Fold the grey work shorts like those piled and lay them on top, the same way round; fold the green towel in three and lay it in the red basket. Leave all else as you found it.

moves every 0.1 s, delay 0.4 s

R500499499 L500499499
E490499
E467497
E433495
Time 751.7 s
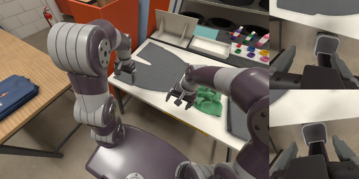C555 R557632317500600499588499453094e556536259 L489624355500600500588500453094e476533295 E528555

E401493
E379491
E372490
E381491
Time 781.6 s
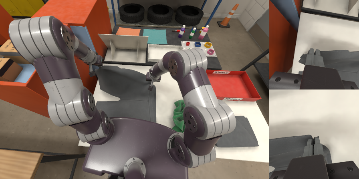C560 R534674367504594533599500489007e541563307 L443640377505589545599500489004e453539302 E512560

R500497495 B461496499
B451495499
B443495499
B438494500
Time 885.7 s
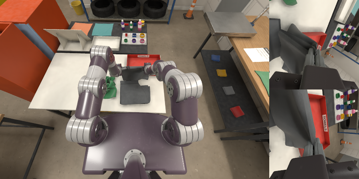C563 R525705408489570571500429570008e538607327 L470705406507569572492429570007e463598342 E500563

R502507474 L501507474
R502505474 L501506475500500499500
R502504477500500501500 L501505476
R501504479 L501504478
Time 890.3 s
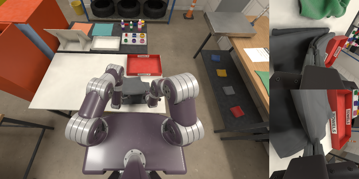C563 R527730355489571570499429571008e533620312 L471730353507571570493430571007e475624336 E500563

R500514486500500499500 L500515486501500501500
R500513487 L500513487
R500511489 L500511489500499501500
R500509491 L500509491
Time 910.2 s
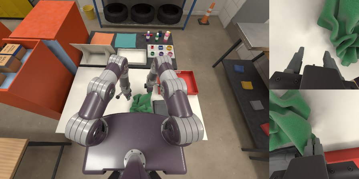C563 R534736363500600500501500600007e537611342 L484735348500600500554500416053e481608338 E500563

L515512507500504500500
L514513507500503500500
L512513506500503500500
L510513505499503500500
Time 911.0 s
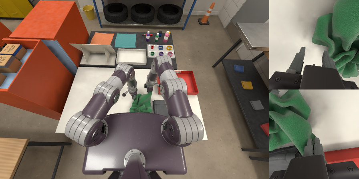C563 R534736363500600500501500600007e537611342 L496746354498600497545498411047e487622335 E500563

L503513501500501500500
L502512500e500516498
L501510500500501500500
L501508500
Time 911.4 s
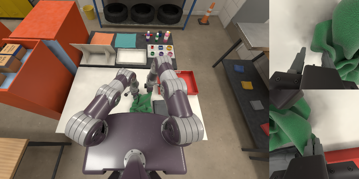C563 R534736363500600500501500600007e537611342 L499752356498600496543497410044e488631332 E500563

hold
L499503499
L499504499
hold
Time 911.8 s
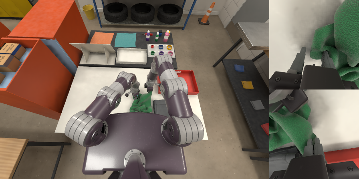C563 R534733363500600500501500600007e537609342 L500755356498600495542497409044e487634331 E500563

L499503498501500500493
L500502497
L500502496500500501492
L501502495
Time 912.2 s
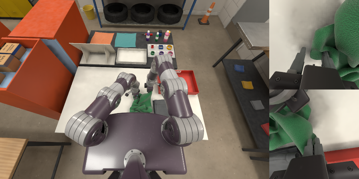C563 R534734364500600500501500600007e537609342 L500755357498600495541496409044e487635332 E500563

L501502495501500501493
L501502495
L500502495500499500493
L500502494
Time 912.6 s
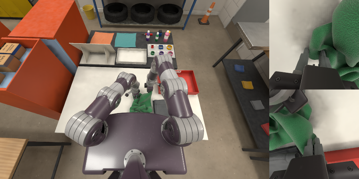C563 R534734363500600500501500600007e537609342 L501755356498600495541496409029e488634331 E500563

L500503494500500500493
L500502494
L500502494500500501494
L500503495500500501494
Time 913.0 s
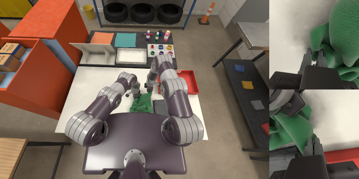C563 R534734363500600500501500600007e537609342 L501755355498600496542497409016e489633331 E500563

hold
hold
hold
hold
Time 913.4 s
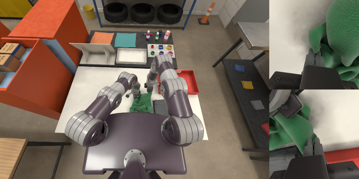C563 R534734363500600500501500600007e537609342 L502755354498600496542497409006e490633331 E500563

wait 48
R499498500500499500500 L496499497500501500500
L492495498500503499500
R499497499501499500500 L490492500501504499490
R499496499502499500500 L489489501501504499500
R498495499502499500500 L488486501502504499500
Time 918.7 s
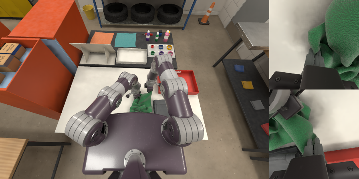C563 R534733363500600500501500600007e537609342 L502754353498600496541497409006e489632331 E500563

R498494500503499500500 L488485502502504499500
R498493500503499501500 L488485503503504499500
R498492500503499501500 L487484503503505499500
R497491501504499500500 L486482503504505499500
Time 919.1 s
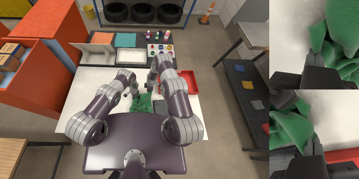C563 R534732363500600502499498600007e536608342 L497750354500600498536498407005e487626334 E500563

R497491501505499500500 L486481504504505499500
R497490501505499501500 L485481504505505499500
R496489501505499501500 L484479505506505499500
R496488502505500501500 L484478505506505499500
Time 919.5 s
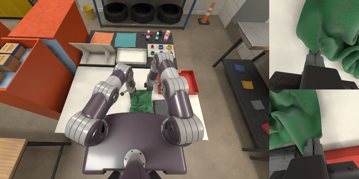C563 R533729364499600507498493600007e536604341 L492743356502600503530502404005e484618337 E500563

R496487502506500501500 L483477506507506499500
R494486502508500502500 L482476507508506499500
R493485502509500502500e497489493 L481474508510505499500e491488503
R492482504510500502500 L480472509512505500500e483477502
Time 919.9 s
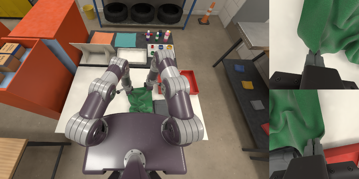C563 R532725365498599514497486599007e535600341 L486735358504599511523509403005e479608339 E500563

R491480504511499503500 L479471510514506500500e482478499
R490478505512500503500 L479470510515506501500
R490477506513500503500 L479470510515505502500
R491475507513500504500 L481469511515503502500
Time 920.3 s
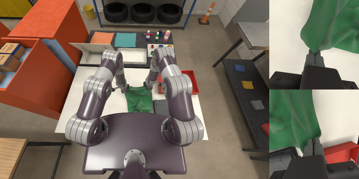C563 R529718367495596527498473596007e534594338 L478724362507597524515523404005e472598340 E500563

R492474506513499504500 L484468511515502502500
R493473506512500503500 L488467509513502502500
R495473505510500503500 L491466508512501502500
R497472505509500503500 L494466507511500501500
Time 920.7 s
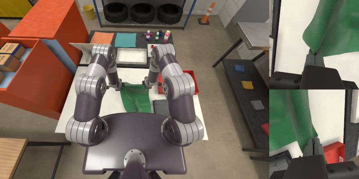C563 R525709370490589544499456590007e532588336 L469711367508590544508543410005e465589339 E500563

R498471505509500502500 L495466507510500500500
R499470505509500502500 L496466507509500500500
R499469505508500502500 L496466506509500500500
R498468505507500502500 L497465505509500500500
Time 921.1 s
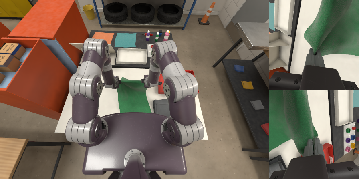C563 R522697373486581557501442582007e532581333 L465697371507581559505559419005e461580336 E500563

R498467505507500502500 L497465505508499500500
R499467504507500501500 L497466505508499500500
R500466504507500501500 L498466505508500500500
R499466504507500501500 L498466504507500500500
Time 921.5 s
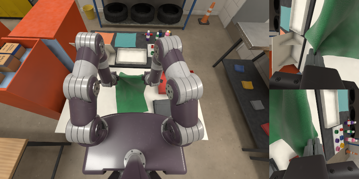C563 R521684375484573566503433574007e532573329 L463682374507572569505568427005e459570331 E500563

R499467504506500501500 L498466504506500500500
R500467503505500501500 L498467503506500500500
R500466503505500501500 L498468503506500500500
R500467503505500501500 L498469502505500500500
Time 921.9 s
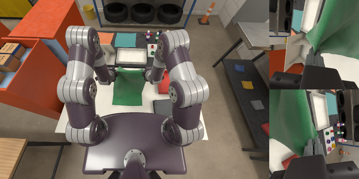C563 R521670377482566573504426567007e533563323 L462668377506565576505576435005e458560325 E500563

R500468503504501501500 L499470502504500500500
R500469503504501501500 L499471502504499500500
R500471503503500501500 L499472501504499500500
R501473502503500500500 L500473501503500500500
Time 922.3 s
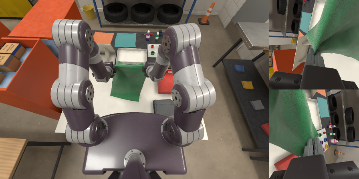C563 R520656379481560578506421562007e535554316 L462654378506559580505580441005e457551317 E500563

R501473502503500500500 L500475501503500500500
R501475502 L500477500
R501479501501500500500 L499480500502500500500
R501487500501501500500 L499488499
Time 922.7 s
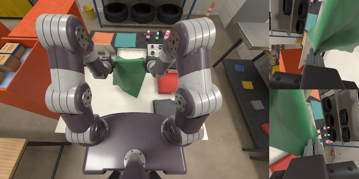C563 R520644381481556581507419558007e537547309 L461643379506555583506583444005e456544309 E500563

hold
R500499500 L500499500
hold
hold
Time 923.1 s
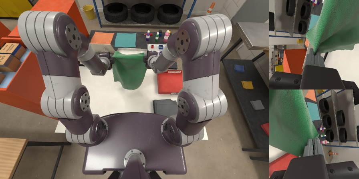C563 R520635382480554582507417556007e538542303 L461635380506554584506584446005e456540303 E500563

hold
hold
hold
hold
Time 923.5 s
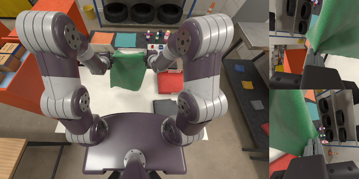C563 R520635382481554582508417556007e538542302 L461635380506554584506584446005e456540302 E500563

hold
hold
hold
hold
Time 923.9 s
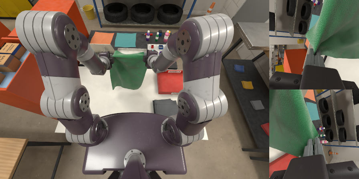C563 R520635382481554582508417556007e538542303 L461635380506554584506584446005e456540303 E500563

hold
hold
hold
hold
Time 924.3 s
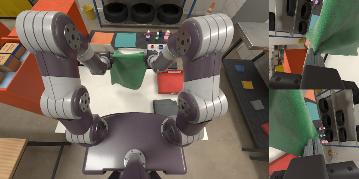C563 R520635382481554582508417556007e538542303 L461635380506554584506584446005e456540303 E500563

hold
R501499498
hold
hold
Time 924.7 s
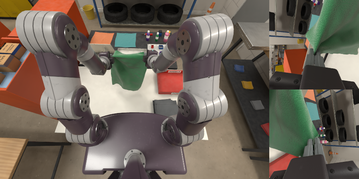C563 R520635382481554582507417556007e538542303 L461635380506554584506584446005e456540303 E500563

hold
hold
hold
hold
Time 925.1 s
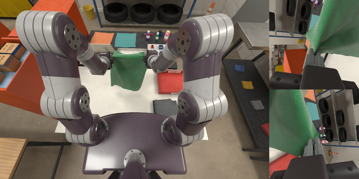C563 R520635382481554582507417556007e538542303 L461635380506554584506584446005e456540303 E500563

hold
hold
hold
hold
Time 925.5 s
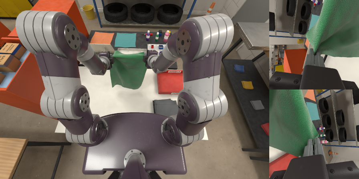C563 R520635382481554582507417556007e538542303 L461635380506554584506584446005e456540303 E500563

hold
hold
hold
hold
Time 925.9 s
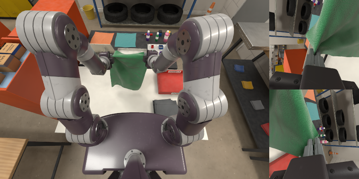C563 R520635382481554582507417556007e538542303 L461635380506554584506584446005e456540303 E500563

hold
hold
hold
hold
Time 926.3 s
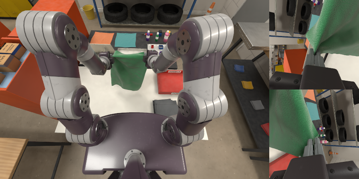C563 R520635382481554582507417556007e538542303 L461635380506554584506584446005e456540303 E500563

hold
hold
hold
hold
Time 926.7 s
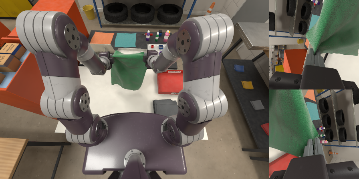C563 R520635382481554582507417556007e538542303 L461635380506554584506584446005e456540303 E500563

hold
hold
hold
hold
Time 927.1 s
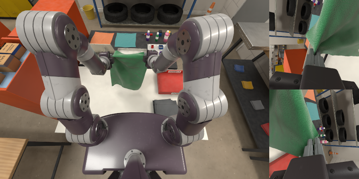C563 R520635382481554582507417556007e538542303 L461635380506554584506584446005e456540303 E500563

hold
hold
hold
hold
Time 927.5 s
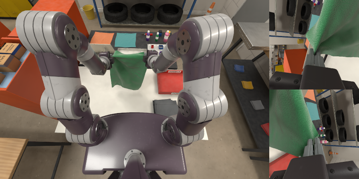C563 R520635382481554582507417556007e538542303 L461635380506554584506584446005e456540303 E500563

hold
hold
hold
hold
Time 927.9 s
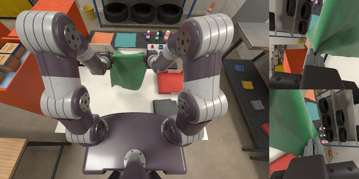C563 R520635382481554582507417556007e538542303 L461635380506554584506584446005e456540303 E500563

hold
hold
hold
hold
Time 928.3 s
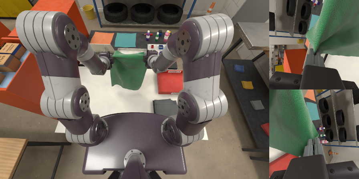C563 R520635382481554582507417556007e538542303 L461635380506554584506584446005e456540303 E500563

R499500497500498501500 L498500496500500500500
R497502495499496503500 L496501494499500500500
R497503493498495504500 L495502493498499501500
R496503492498494504500 L495503492498499501500
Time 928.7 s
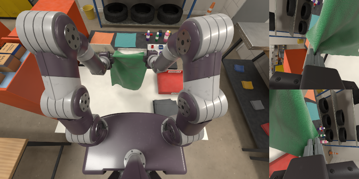C563 R520635382481554582507417556007e538542303 L461635380506554584506584446005e456540303 E500563

R495503491498493504500 L494503491498499502500
R494504491497493505500 L493503491498499502500
R494505490497492506500 L492504490497499502500
R494505489497492506500e505502505 L492505490497499502500e497501494
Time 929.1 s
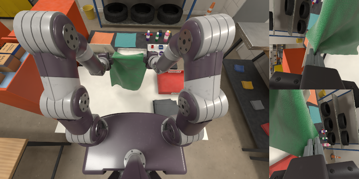C563 R518636380472554579508419558007e540542303 L460636378505556583505582444005e455540302 E500563

R493505489496492506500e506503509 L492505490496499502500
R493505489496492507500e507504510 L491504489496499501500
R493505489497492507500e507504511 L491505489496499501500e496499496
R493506489497492507500e507506510 L492505489497499502500e497501494
